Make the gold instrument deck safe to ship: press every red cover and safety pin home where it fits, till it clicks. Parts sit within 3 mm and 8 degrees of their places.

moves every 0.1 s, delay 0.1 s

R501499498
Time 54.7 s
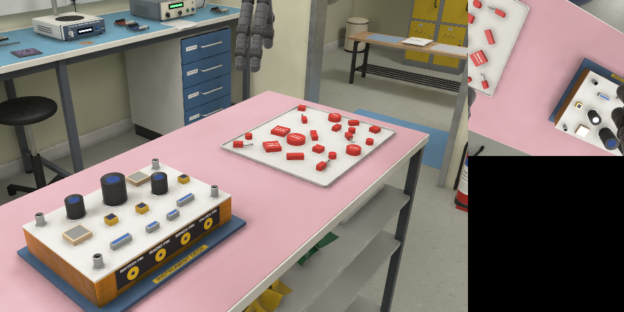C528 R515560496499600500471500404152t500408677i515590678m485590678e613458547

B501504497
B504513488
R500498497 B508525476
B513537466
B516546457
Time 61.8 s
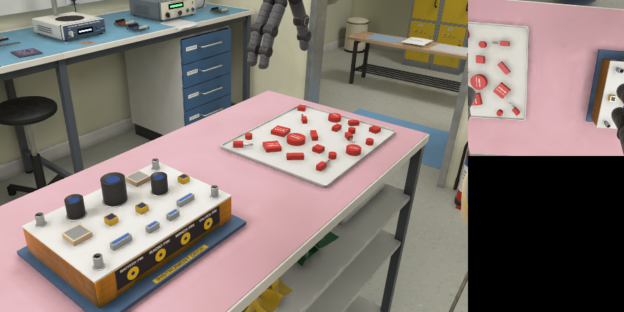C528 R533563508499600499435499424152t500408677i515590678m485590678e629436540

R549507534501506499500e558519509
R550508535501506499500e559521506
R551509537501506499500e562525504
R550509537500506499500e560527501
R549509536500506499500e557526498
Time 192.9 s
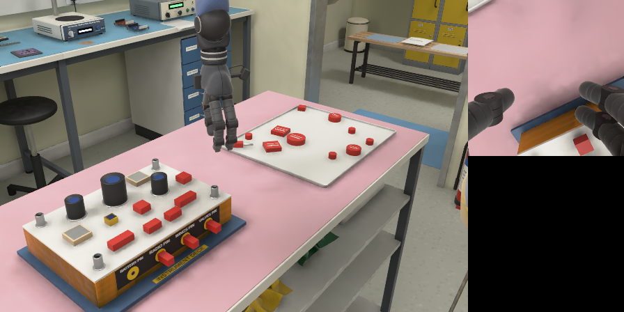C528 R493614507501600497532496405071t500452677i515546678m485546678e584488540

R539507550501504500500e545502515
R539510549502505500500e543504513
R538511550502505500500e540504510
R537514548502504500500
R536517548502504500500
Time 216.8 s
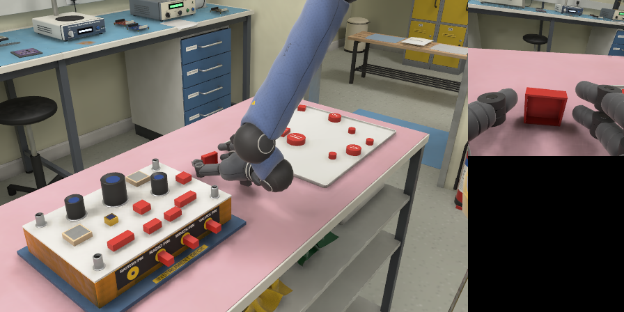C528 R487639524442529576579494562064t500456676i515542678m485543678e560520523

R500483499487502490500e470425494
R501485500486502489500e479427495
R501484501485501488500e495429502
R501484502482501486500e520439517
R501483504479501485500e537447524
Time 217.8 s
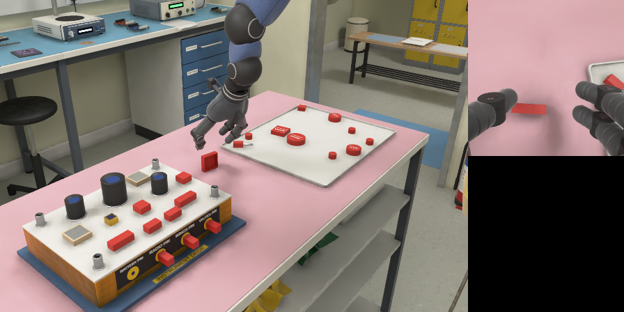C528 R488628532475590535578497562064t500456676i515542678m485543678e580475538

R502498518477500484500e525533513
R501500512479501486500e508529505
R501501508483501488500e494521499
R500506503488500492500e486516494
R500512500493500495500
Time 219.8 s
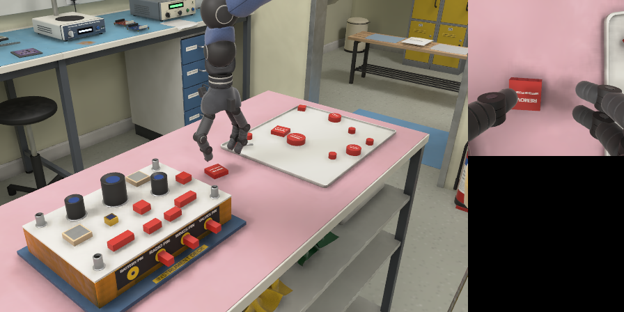C528 R492635525500600500578500562064t500456676i515542678m485543678e582490539

R493501484
R496500491
R498499496
R499498498
hold
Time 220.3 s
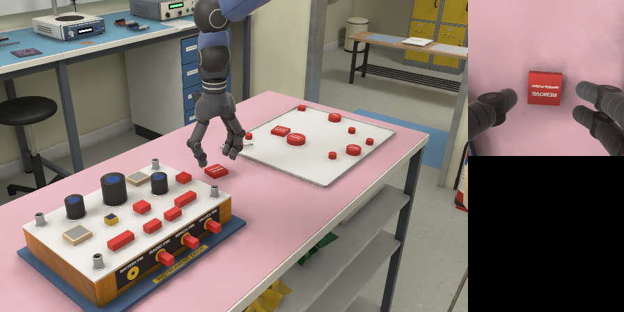C528 R490636521500600500578500562064t500456676i515542678m485543678e579491538

hold
hold
R500507498501500499500t500505500i500495500m500495500
R499515498502500498500
R499517498i500495500m500495500
R499514499t500504499m500497499
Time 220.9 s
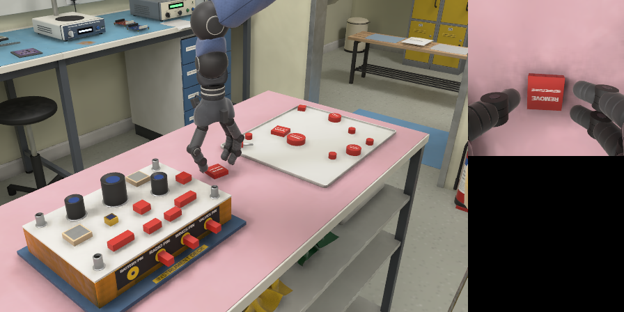C528 R489640520502600501578498562056t500460677i515539678m485539678e577493537

R501510499t500501500i500499500m500499500
R501506498
hold
hold
Rt500504501i500495500m500495500
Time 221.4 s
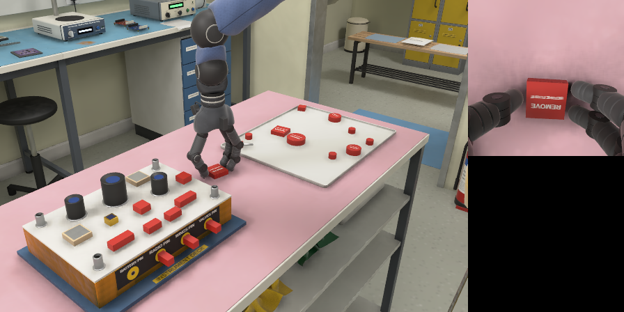C528 R489644521501600501578499562052t500463676i515537678m485537678e576496536

hold
Ri500495500m500495500
Rt500505500i500495500m500495500
Rt500505500i500495500m500495500
Rt500501500i500495500m500495500
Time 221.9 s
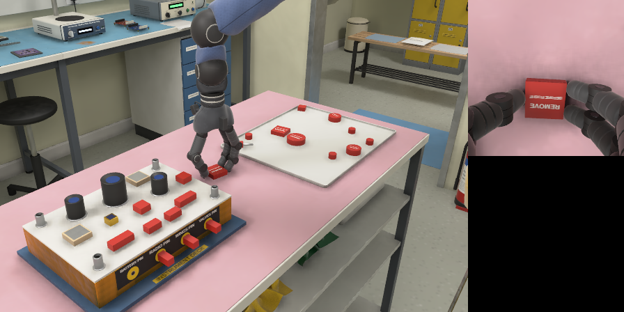C528 R489644520501600501578499563044t500465677i515531678m485531678e576496536

Rt500503499i500499499m500498499
Rt500507498i500497499m500496499
Rt500512497i500494498m500494498
hold
hold
hold
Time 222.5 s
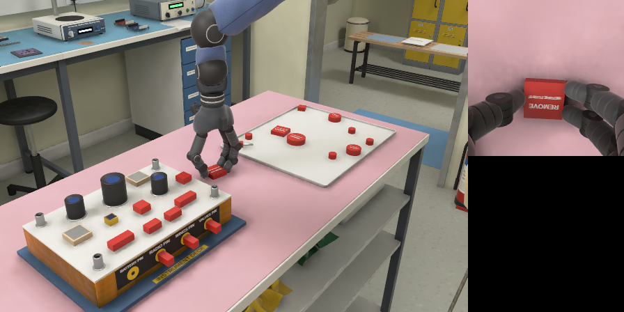C528 R489644520501600501578499563042t500465676i515529678m485529678e576496536

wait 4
R503500500
R503498500
R502497499
R500495499
R499494498
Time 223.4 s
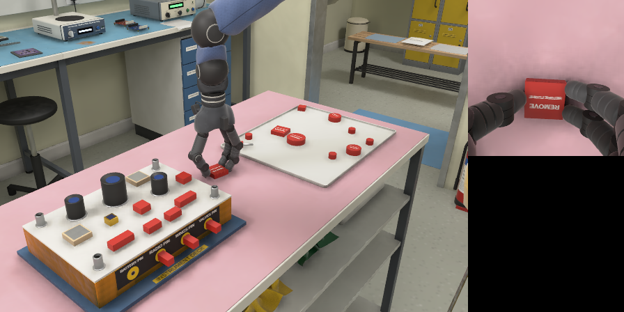C528 R489644521501600501578498562041t500466676i515530678m485530678e576496536

R500494498
hold
hold
R500498499
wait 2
R501494499
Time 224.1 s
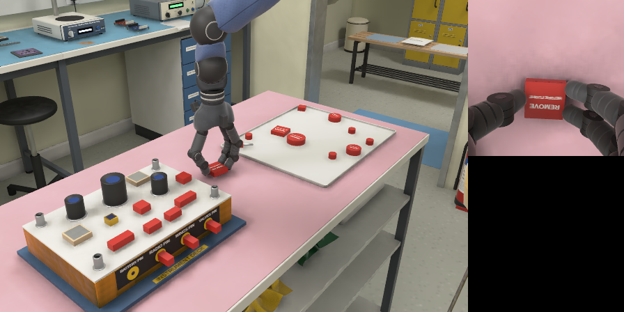C528 R489642521502600501578498562041t500467676i515530678m485530678e576495536

R500488498
R499481496
R497477493
R492473487
R487471481500499499500
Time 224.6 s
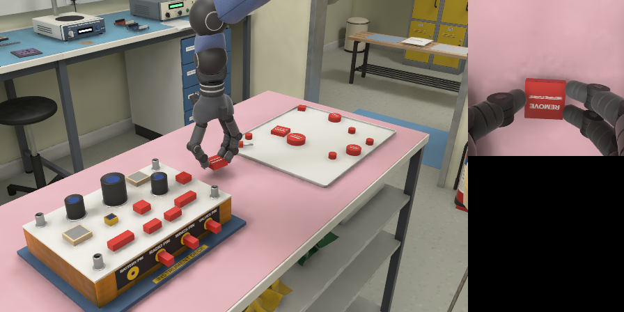C528 R488634519501600501578498562041t500467676i515530678m485530678e576489537

R483471473500498499500
R480471468500498500500
R478473465500498500500
R477476464500498500500
R476479463500498500500
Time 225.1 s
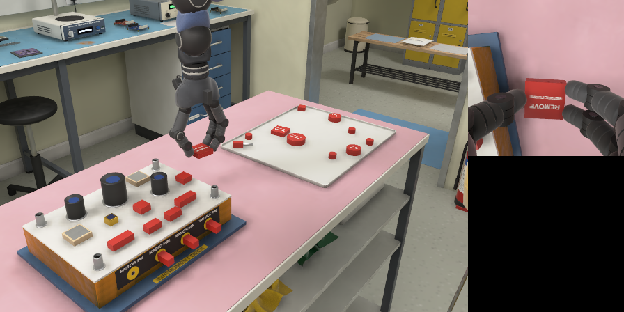C528 R478620504501600501576498565041t500467676i515530678m485530678e566483532

R476480462500498500500
R476481461500498499500
R475483461500498500500
R475485461500497500500
R475486460e471495476
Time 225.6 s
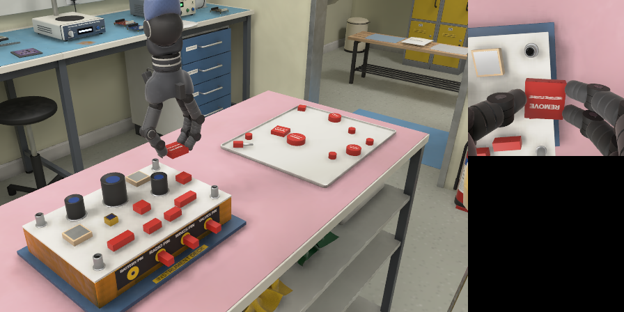C528 R465610484501600502573498568041t500467676i515530678m485530678e552479521

R475487460500498500500
R475489460500497500500
R474489460
R474493459499498500500
R474495459500497501500
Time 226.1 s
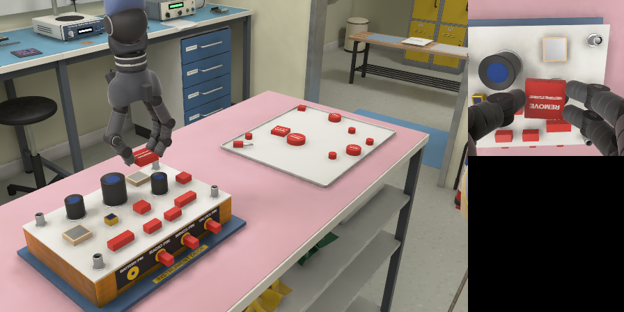C528 R451605463501600501571498571041t500467676i515530678m485530678e536478507

R475497459500497501500
R475499459500498501500
R474503460500498501500
R475508460500498500500
R477513462500498500500
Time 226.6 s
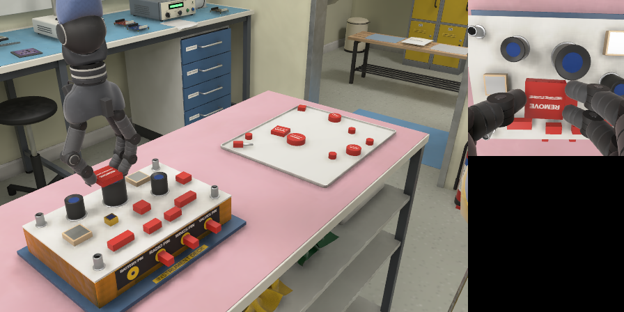C528 R436605441501600501567499574041t500467676i515530678m485530678e521481489

R481519468500498501500
R486523476500498501500
R491523485
R496522491
R499517497
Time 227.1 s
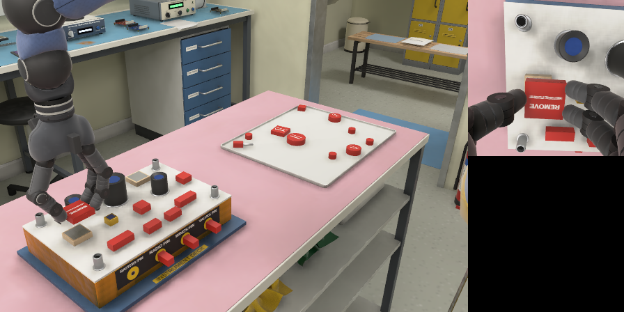C528 R428617429502600501565498576041t500467676i515530678m485530678e514490477

R501511498
R501505499
hold
hold
hold
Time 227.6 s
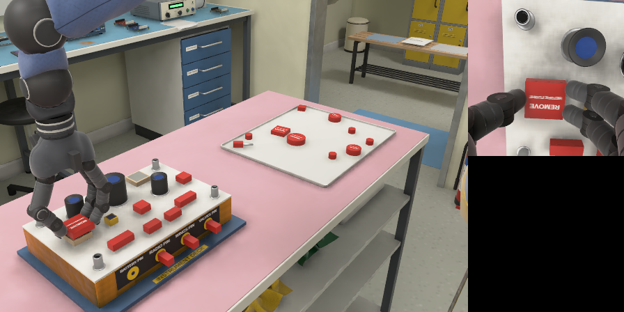C528 R428621428501600501565499576041t500467676i515530678m485530678e514492477

R500499497500500501500
R500499494
hold
R501500497501500500500
R500502499
